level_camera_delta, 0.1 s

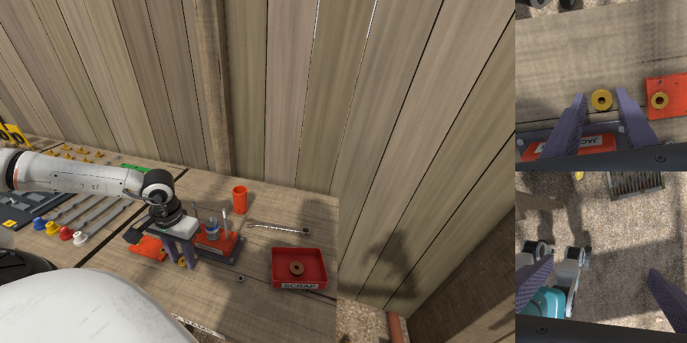R 354 184 -83, 0 100 0, 77 0 -64, 128. L -208 529 340, 0 100 0, -95 0 32, 42. Base. Camera 546, 0 56 83, 100 0 0

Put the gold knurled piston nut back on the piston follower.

R500500500 L500500500500500500458
